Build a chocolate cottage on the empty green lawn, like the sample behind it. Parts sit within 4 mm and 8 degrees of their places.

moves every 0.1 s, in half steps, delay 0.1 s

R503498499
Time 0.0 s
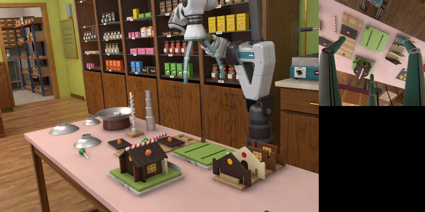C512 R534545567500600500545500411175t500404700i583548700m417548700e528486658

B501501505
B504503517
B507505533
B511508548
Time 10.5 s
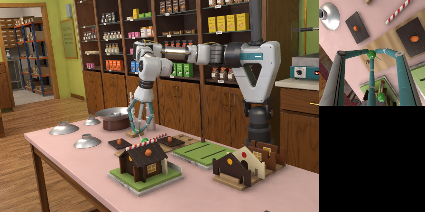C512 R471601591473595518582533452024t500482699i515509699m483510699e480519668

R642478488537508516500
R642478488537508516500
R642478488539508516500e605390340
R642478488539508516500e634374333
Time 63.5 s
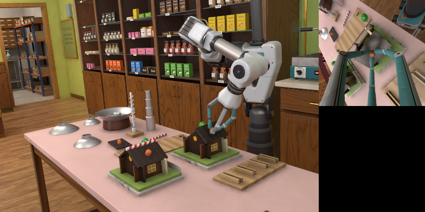C512 R545594552467582547559557443014t500488698i512507699m488507699e536500597

hold
R499504504494500500500
R498508508487502500500
R495512509
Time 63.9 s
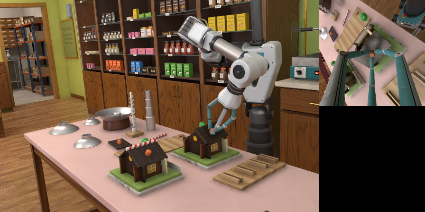C512 R545595552467583546559556442014t500488698i512507699m488507699e536500597

R495510509492502500500
R498508506t500513496i480490492m520490492
R501506504
hold
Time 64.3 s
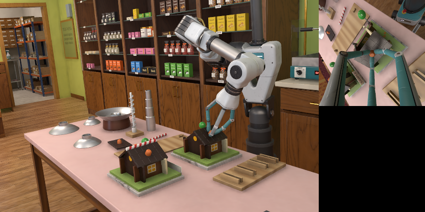C512 R544597553468585542559553439014t500488699i512508699m488508699e533498599

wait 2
Rt500510497i485492494m515492494
Rt500503499i495497498m505497498
Rt500499500i501500500m499500500
Rt500499500i501501500m499501500
Rt500498500i501501500m499501500
Rt500498500i502501500m499501500
Rt500494500i505503500m495503500
Rt500491501m495502500
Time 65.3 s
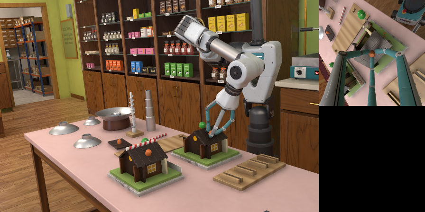C512 R544597553468585542559553439020t500485699i515509699m486509700e532498599

Rt500490501i504502500
Rt500492501m498500500
Rt500494501
hold
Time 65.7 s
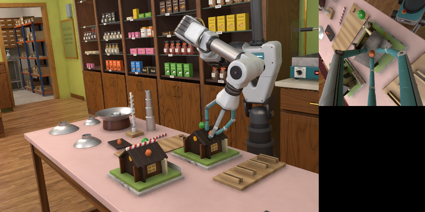C512 R544597553468585542559553439033t500476699i520512699m481511700e532498599

hold
R506478495t500498501
R507454492t500499501
R496424499498500499500t500502500e500462519
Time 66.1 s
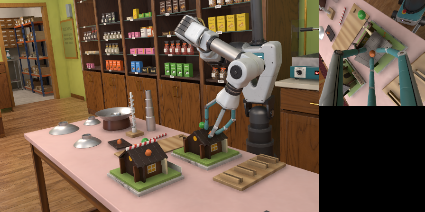C512 R544596552468585542559553439036t500473700i520512699m480511700e533498599

R476414516497500497500t500503500e480450538
R442438538494500494500t500503500e445450562
R412476558488500490500
R391508573487502489500
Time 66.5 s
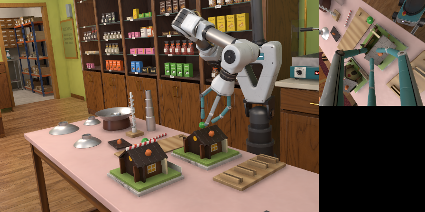C512 R539585555470586540560550438033t500477700i520512699m480511700e530491605

R385522579485502489500e387492605
R385526579487500489500e396496612
R385526579487500489500e401506616
R386526577487500489500e408512620
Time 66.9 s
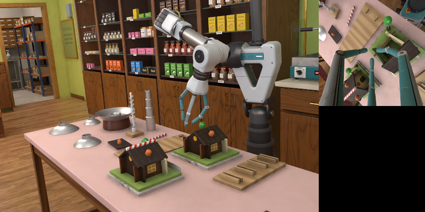C512 R520589567476591533563541433033t500477700i520512699m480511700e512488622

R384526577485502489500e413520624
R384526577485502489500e421526626
R386526577485502489500e426536630
R386528577487500489500e425564634
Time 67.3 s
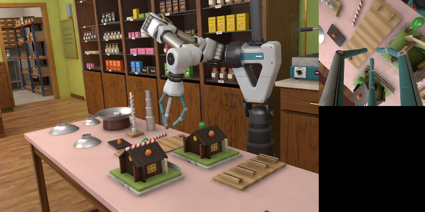C512 R500593579482595525564530430033t500477700i520512699m480511700e497490642

R385528579487500489500
R383530579487500489500
R383526579484502491500e457576631
R383526579484502491500e467576624
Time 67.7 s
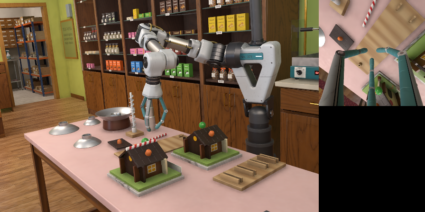C512 R481599591489598517566520428033t500477700i520512699m480511700e486500665

R383526579486502491500e478570617
R383528579486500491500e489558603
R386528577486500491500e495548589
R388528576486500491500e499542575
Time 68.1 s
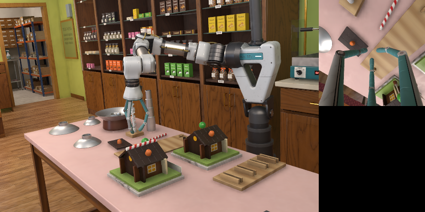C512 R462604603495600508567510426033t500477700i520512699m480511700e481511684

R394528570486500491500e501540563
R422532553490500493500e499534537
R454536534e499522516
R481528515e497514501
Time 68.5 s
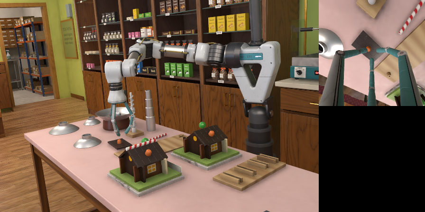C512 R446609613501600501567500426033t500477700i520512699m480511700e481517696

hold
hold
hold
hold
hold
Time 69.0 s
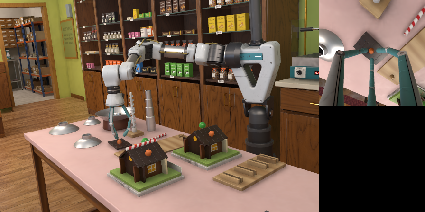C512 R444612615501600501567500426033t500477700i520512699m480511700e481519696

R504510501
R504524499
R503534499497502501500
R503534499
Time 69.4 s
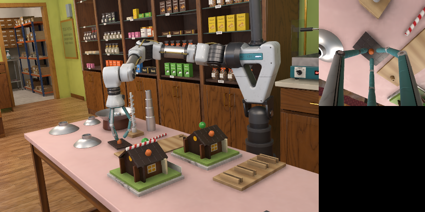C512 R444615615501600501567500426033t500477700i520512699m480511700e481519696

R502524501
hold
hold
hold
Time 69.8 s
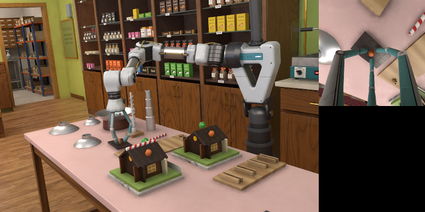C512 R444619614500600500566500425033t500477700i520512699m480511700e481521696

hold
Rt500504500i499499501m503498500
Rt500506500i497498501m505497500
Rt500506499i496498500
Rt500506500i495497500m505497500
Rt500506500i495497500m505497500
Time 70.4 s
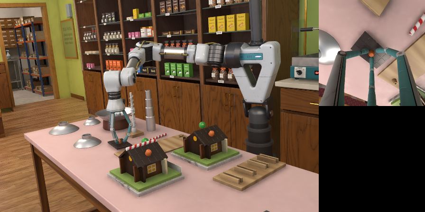C512 R444619614500600500566500425024t500483700i517510700m485509700e481521696

Rt500505500i495497500m505497500
Rt500499499i495497499m500500499
Rt500506498i494496498m506496497
Rt500512496i488493495m514491494
Rt500514496i487493495m516491495
R506494500t500512496m515491494
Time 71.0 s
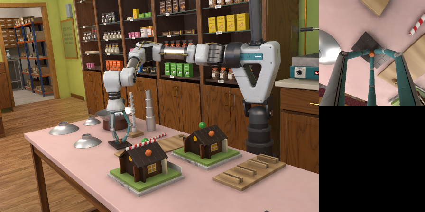C512 R444619614500600500566500425015t500487699i512507700m487508699e481521696

R514476496500504500500m515490494
R526458489497512497500i487492494
R556446474494526492500
R586444460490540484500
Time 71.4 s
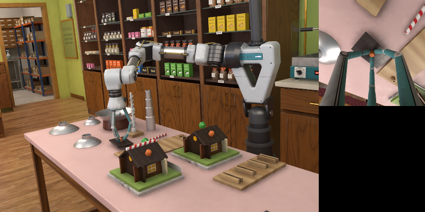C512 R446616613501600499563499423015t500488699i512507699m487508700e481521697

R606446449487550481500t500513496i485491494m517489493
R615448446486556479500t500514495i483490493m519488492
R620448445486558479500t500516494i481489492m521487491
R622448446486558477500e505490512
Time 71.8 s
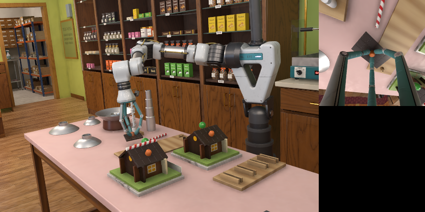C512 R463607605509599490539487409015t500488699i512507699m488508700e482519699

R622450446486558477500e505490512
R622450446486558477500t500515495m520487491e505490512
R622450446489558474500e503488503
R620450445493556470500e502484494
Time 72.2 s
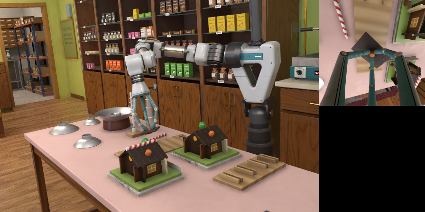C512 R483599595516596479505477403014t500488699i512507699m488508700e483517701

R620450444494554467500
R620450444494554465500
R620452445494552465500
R620452445494552465500e500484485
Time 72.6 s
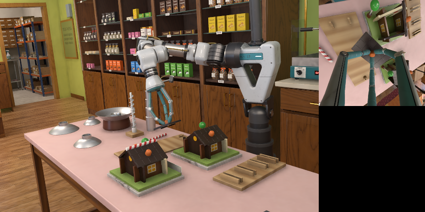C512 R503591585525592469471476407014t500488699i512507699m488508700e483514699

R620452445494552465500e501482484
R619458447496552465500e501480477
R602494456497544470500e496498478
R578536466497534476500e493514475
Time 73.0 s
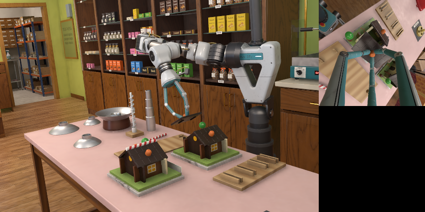C512 R523584575531585458441483421014t500488699i512507699m487508700e483511695

R548562480497520484500e492522485
R526564491e493528489
R511544497
R506522502
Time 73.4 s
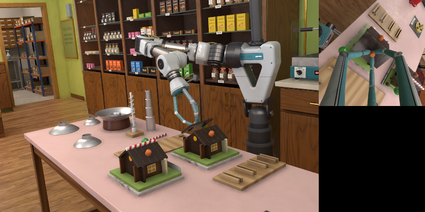C512 R531593571533582454431487429014t500488699i512507699m487508700e482513691

hold
hold
hold
R505504497499500504500
R508508496498500506500
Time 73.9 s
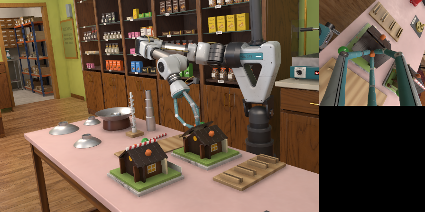C512 R531595571533582453431487429014t500488699i512507699m487508700e481514691

R508512494
R508510494
R506508495
R505506497
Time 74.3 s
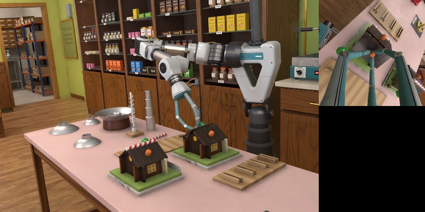C512 R531597571531582453431485429014t500488699i512507699m487508700e481515689

hold
hold
hold
Rt500511497i486492495m515489494
